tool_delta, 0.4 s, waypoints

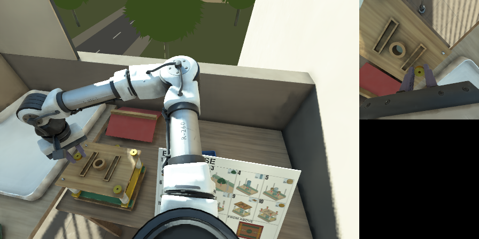R -353 508 300, -1 100 0, -73 0 -68, 25. Base. Camera 711, 0 73 68, 100 0 0

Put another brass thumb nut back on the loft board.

R517565504500500426492 B500500500
